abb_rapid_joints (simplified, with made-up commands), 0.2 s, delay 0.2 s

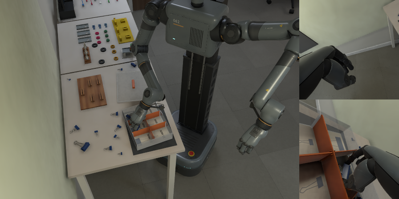R joints 5 24 -54 94 -24 -69 62, 472 -117 25, 3 -26 -96, 100 -2 3, 26, tips 17 20 124, 27 80 125, 6 45 67, -13 42 59. L joints 30 117 -60 119 111 -18 -11, 462 470 261, -1 -1 -100, -96 28 0, 15, tips 17 -31 123, 25 -63 125, 6 -63 125, -13 -41 67. Torso joints 782. Base. Camera 1275 521 1383, -56 -37 -74, -53 85 -3
T_ROB_R: MoveAbsJ [5.2,23.7,-53.9,93.7,-24.0,-69.2,61.8], v10, fine, tool0;
T_ROB_R: g_MoveTo 25.6;
T_ROB_R: Set_thumb [16.5,19.9,123.7];
T_ROB_R: Set_index [26.5,79.5,124.9];
T_ROB_R: Set_middle [5.6,44.7,67.0];
T_ROB_R: Set_ring [-13.4,41.7,59.2];
T_ROB_L: MoveAbsJ [29.6,116.8,-60.4,118.7,110.7,-17.5,-10.6], v10, fine, tool0;
T_ROB_L: g_MoveTo 15.2;
T_ROB_L: Set_thumb [17.0,-31.1,123.3];
T_ROB_L: Set_index [24.9,-62.8,124.9];
T_ROB_L: Set_middle [5.6,-62.7,124.9];
T_ROB_L: Set_ring [-13.1,-40.6,66.5];
Set_torso [781.8];
Set_base [0.0,0.0,0.0];

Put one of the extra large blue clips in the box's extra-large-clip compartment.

T_ROB_R: MoveAbsJ [12.6,31.3,-62.4,97.9,-16.9,-73.5,69.2], v200, fine, tool0;
T_ROB_R: g_MoveTo 26.7;
T_ROB_R: Set_thumb [16.6,19.7,123.7];
T_ROB_R: Set_index [26.3,81.3,125.0];
T_ROB_R: Set_middle [5.6,44.7,67.3];
T_ROB_R: Set_ring [-13.5,41.8,59.0];
T_ROB_L: MoveAbsJ [29.6,116.8,-60.5,118.7,110.8,-17.4,-10.7], v10, fine, tool0;
T_ROB_L: g_MoveTo 15.3;
T_ROB_L: Set_thumb [17.2,-31.1,123.3];
T_ROB_L: Set_index [25.3,-63.2,124.7];
T_ROB_L: Set_middle [5.6,-62.6,124.9];
T_ROB_L: Set_ring [-13.3,-40.6,66.6];
